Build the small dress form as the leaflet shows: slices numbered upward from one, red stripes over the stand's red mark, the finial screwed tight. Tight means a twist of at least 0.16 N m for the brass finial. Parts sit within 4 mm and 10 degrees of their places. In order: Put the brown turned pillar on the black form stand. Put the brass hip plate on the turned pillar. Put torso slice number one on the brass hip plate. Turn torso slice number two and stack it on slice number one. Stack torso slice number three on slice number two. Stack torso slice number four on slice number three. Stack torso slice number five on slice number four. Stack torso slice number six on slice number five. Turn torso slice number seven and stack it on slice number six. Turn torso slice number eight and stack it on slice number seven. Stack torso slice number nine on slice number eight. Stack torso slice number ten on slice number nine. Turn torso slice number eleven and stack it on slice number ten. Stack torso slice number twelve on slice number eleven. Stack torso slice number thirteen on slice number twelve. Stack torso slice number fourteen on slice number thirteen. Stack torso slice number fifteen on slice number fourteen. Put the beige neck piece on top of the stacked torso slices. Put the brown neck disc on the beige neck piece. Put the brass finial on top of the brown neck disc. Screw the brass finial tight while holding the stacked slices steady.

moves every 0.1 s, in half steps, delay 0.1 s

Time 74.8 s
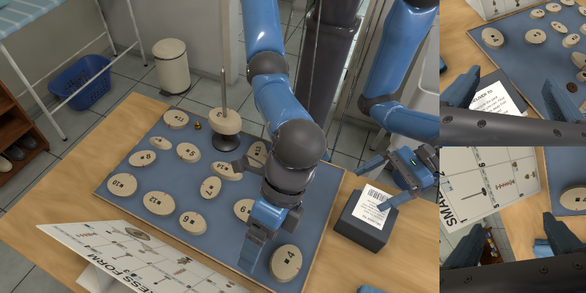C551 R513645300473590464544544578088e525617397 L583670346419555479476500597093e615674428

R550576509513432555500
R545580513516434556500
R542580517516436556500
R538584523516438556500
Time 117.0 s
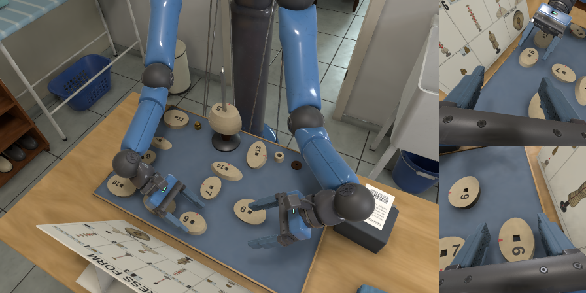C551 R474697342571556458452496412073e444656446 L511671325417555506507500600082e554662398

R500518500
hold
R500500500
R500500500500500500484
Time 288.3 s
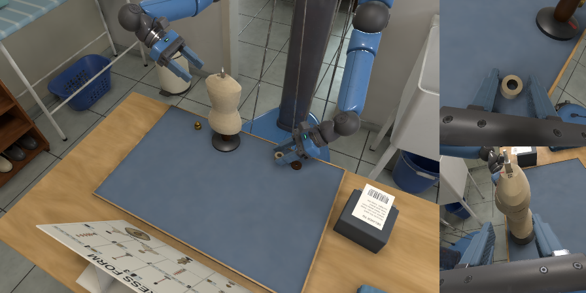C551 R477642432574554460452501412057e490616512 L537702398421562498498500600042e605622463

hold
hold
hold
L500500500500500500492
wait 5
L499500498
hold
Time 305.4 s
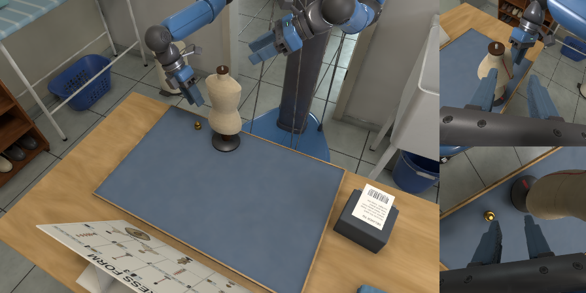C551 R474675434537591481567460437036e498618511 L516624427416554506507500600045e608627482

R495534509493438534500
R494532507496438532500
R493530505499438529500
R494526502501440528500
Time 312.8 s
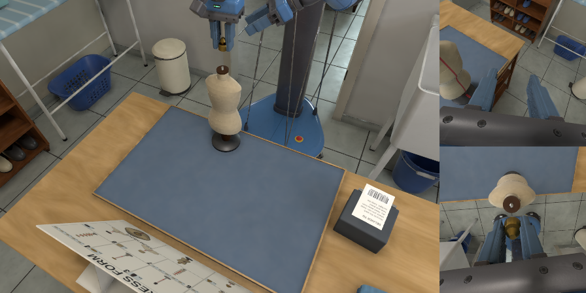C551 R498615422500600500408500539026e509577497 L515624461416554506507500600045e607627515

hold
R500514500
R500528504
R501532506
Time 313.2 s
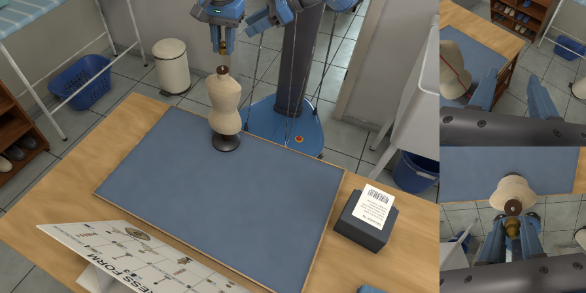C551 R498618421500600501408500539026e509578497 L515624460416554506507500600045e607627515

R499528503
R499518498
hold
hold
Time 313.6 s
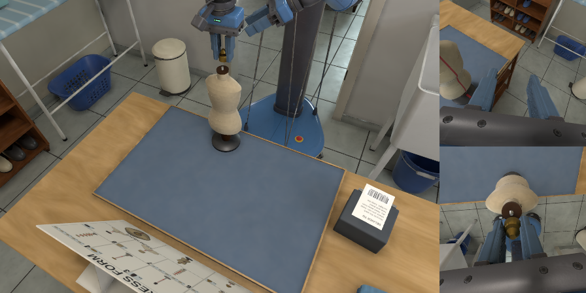C551 R498623421500600500408500539026e509580498 L515624460416554506507500600045e607627515

hold
hold
hold
R502498504
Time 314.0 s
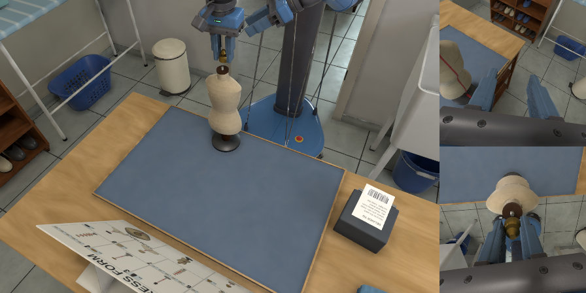C551 R498623421500600500408500539026e509580498 L515624460416554506507500600045e607627515

R500498504
hold
R501498502
hold
hold
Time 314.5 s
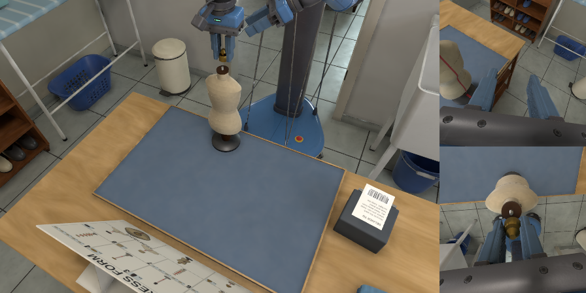C551 R498622422500600500408500539026e509581499 L515624460416554506507500600045e607627515

R497508493 L504510498483506496540
R493518483 L507522497464514492540
R492518486498500501500 L508532494446524486540
R497514493 L509538492433532481540
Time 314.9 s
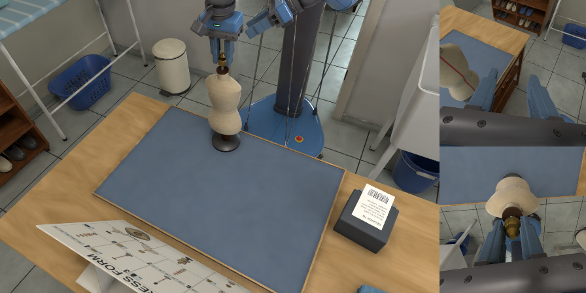C551 R497625419500600501408500539026e509578498 L516628459419559501515518597045e608627516

R500512500 L509540492425536478540
R501508502500508500500 L509538490424540476532
R501502502500550500500 L506534489426542475500
R501500502500594500500 L506532489429542472500
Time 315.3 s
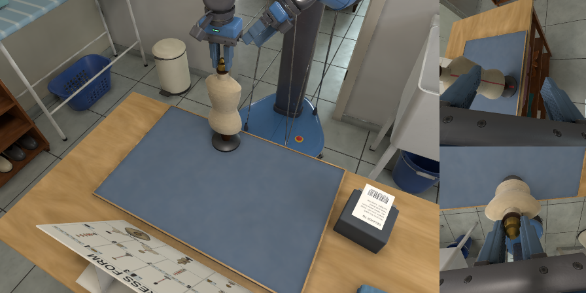C551 R497628419500600500411500545026e509578498 L518636457428568487546560565094e609628519

R501500502500614500500 L503528488428544470500
R501500502500616500500 L501524487430544469500
R501500502500616500500 L498522486434544468500
R501500502502618499500 L498518486435546465500
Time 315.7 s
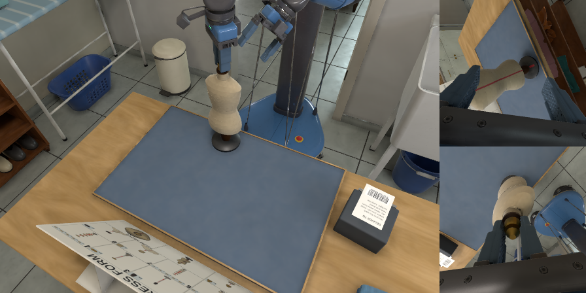C551 R497628419500600500475500597026e509578498 L518642454438573471574567509094e610628521

R501500502502618499500 L495514485434546463500
R501500502503616501500 L495514485435546461500
R501500502503616501500 L495512485437546460500
R501500502500618500500 L493510483439546459500
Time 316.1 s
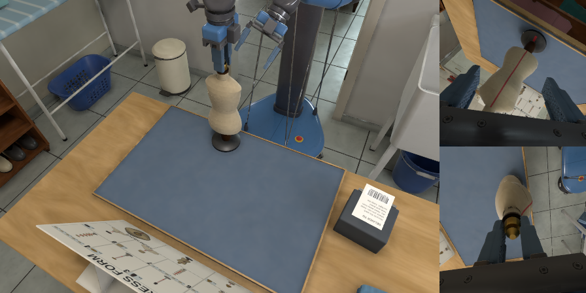C551 R497628419500600501559500580026e509578497 L517646450446572456582534454094e610628522

R501500502500618500500 L491506484440544456500
R501500502502618499500 L491504484439544454500
R501500502502618499500 L488504483440544452500
R501500502500616500500 L488504483441542449500
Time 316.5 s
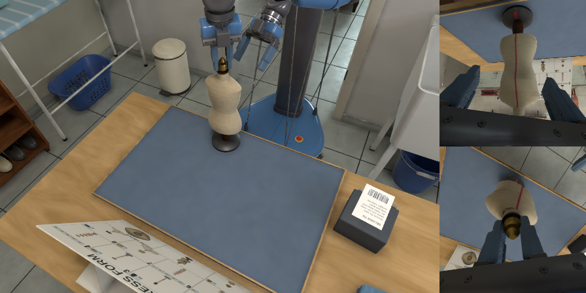C551 R497628419500600501600500504026e508577497 L515648446452565441562479425094e610628522

R502500504500616500500 L487502486443540448500
R502500504500618500500 L487500486445540448500
R501500502500618500500 L487500484444540446500
R501500502502618499500 L486502487445538443500
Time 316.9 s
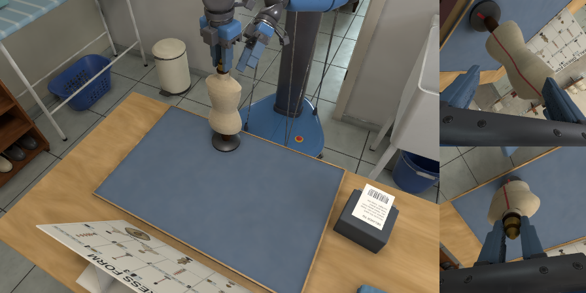C551 R497628419500600500566500425026e508578498 L512648443456555429520429432094e608628522

R501500502502618499500 L484504487447536442500
R501500502500616500500 L484506487447536442500
R501500502500616500500 L486508487448536440500
R503500501500618500500 L486510487449534437500
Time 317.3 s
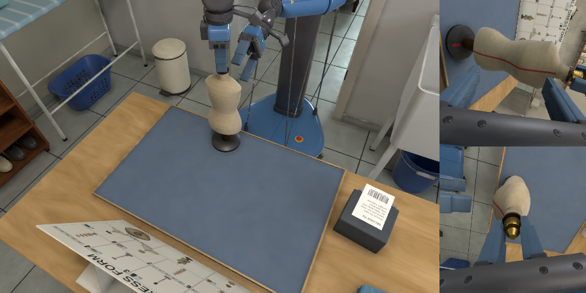C551 R496628419501600500483500401026e508578498 L509650440457544421468411468094e606628521

R503500501500618500500 L486512487449532437500
R501500502502618499500 L486514487450532434500
R501500502502618499500 L487520486452530434500
R501500502500608500500 L488524483452528434500
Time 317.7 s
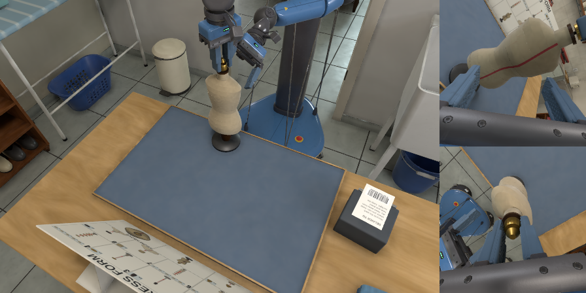C551 R497628419500600499413500451026e508579498 L505653436456534417425435513094e603627520

R501500502500568500500 L490526482454528433500
L493528483457526436500
L497524488467520449500
L499516492479514466500
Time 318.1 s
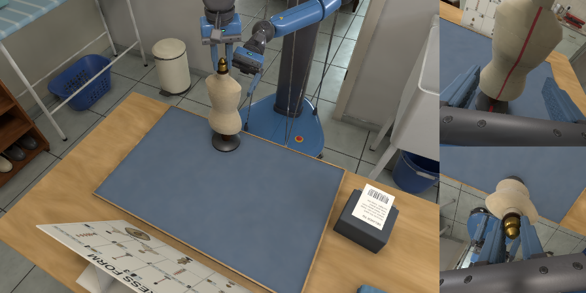C551 R497628419500600499400500490026e509579498 L503659433454528416411487544094e600627518

L500508496490506482500
hold
L501500502500500500500
hold
R501500502502500499510 L500500500
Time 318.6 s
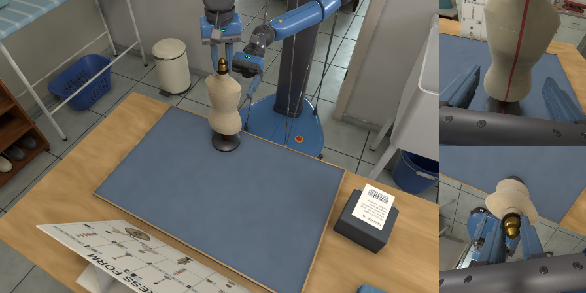C551 R497628419500600499400500490026e509579498 L503661432454527416412500548094e599626518

R501500502502500499508 L495502489
R501500502500492500500 L489506479
R500500500500452500500 L485508471
R500500500500408500500 L485508470
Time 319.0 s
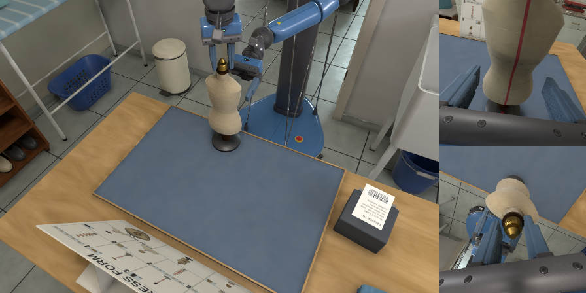C551 R497628419500600500401500483034e509579498 L502662429454527416412500548094e597626516

R499498498500388500500 L483510470
R500500500500384500500 L483510470
R500498500499382498500 L483510470
R501500502499382498500 L485510470
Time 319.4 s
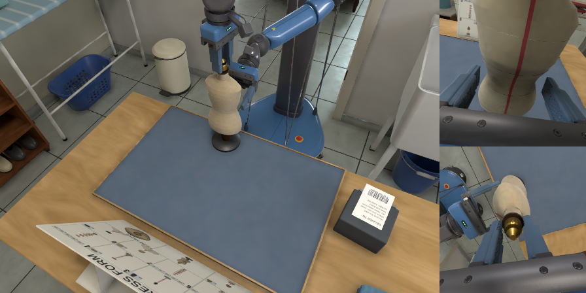C551 R497628419500600500447500415034e508578498 L498664422454527416412500548094e591624511

R500498500500384500500 L486508473
R500500500500384500500 L489506479
R500498500500384500500 L493504488
R501500502500384500500 L498502496500500500489
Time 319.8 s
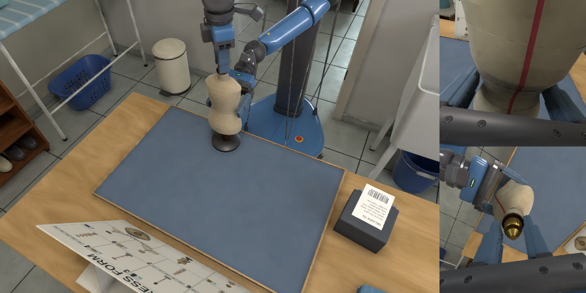C551 R497628419501600500532500405034e508578497 L495666416454527416412500548094e585621507

R503498501500384500500 L500498500
R503498501500384500500
R500498500500382500500
R500500500499382498500
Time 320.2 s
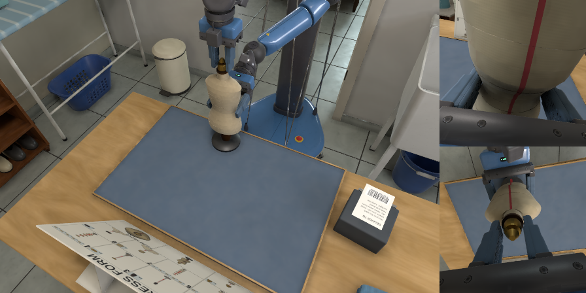C551 R497628419500600501594500465034e508578497 L495666416454527416412500548086e585621506

R500500500499384498500
R498500501500384500500
R501500502500384500500
R501498502500384500500
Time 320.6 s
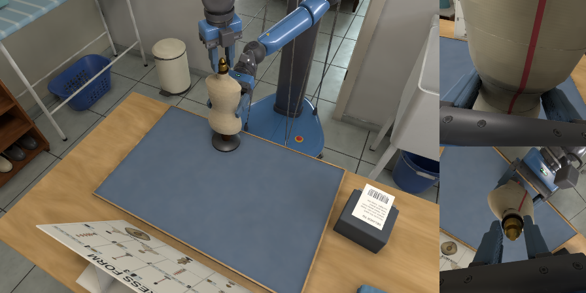C551 R497628419500600501586499550034e508577497 L495666416454527416412500548086e585621506

R500498500500382500500
R500500500500382500500
R500500500498384501500
R501500502499384498500
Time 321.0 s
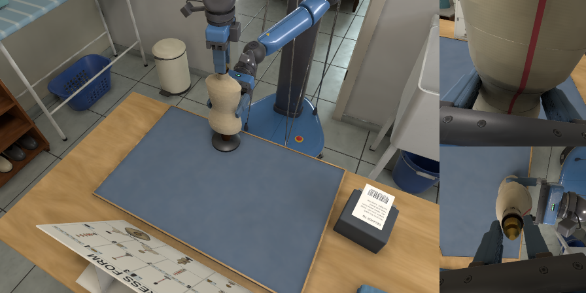C551 R497628419500600501515499599034e509577497 L495666416454527416412500548086e585621506

R501498502500384500500
R500498500500384500500
R500500500500384500500
R500500500499390498485
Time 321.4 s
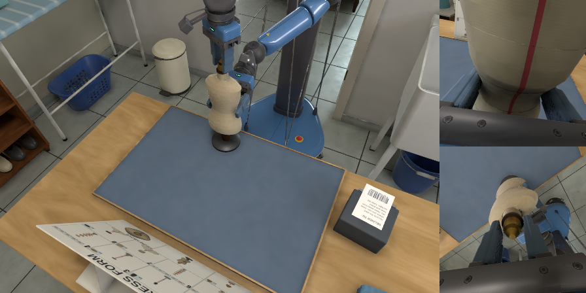C551 R497628419500600501434499575034e509578497 L495666416454527416412500548086e585621506

R500500500499428498500
R500500500500470500500
hold
R501498502500498500500
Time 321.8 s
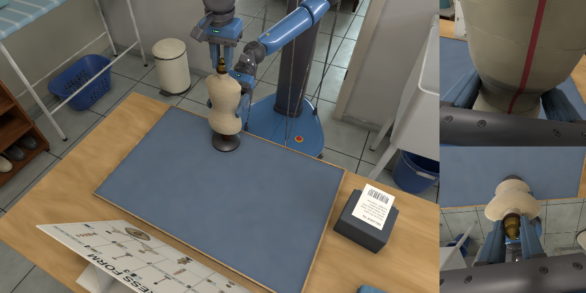C551 R497628419500600500408500539025e509578497 L495666416454527416412500548086e585621506

hold
R501498502500500500492
hold
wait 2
R500498500500550500500
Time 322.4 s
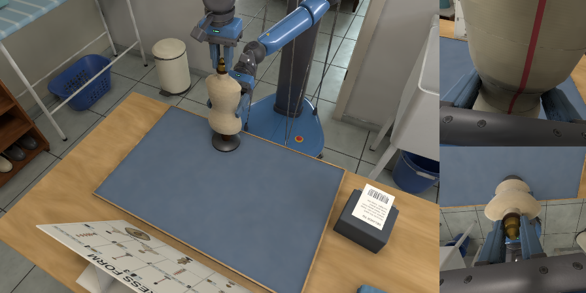C551 R497628419500600500408500538025e509578498 L495666416454527416412500548086e585621506

R501498502500598500500
R501498502501614502500
R500498500501616502500
R501498502501618502500
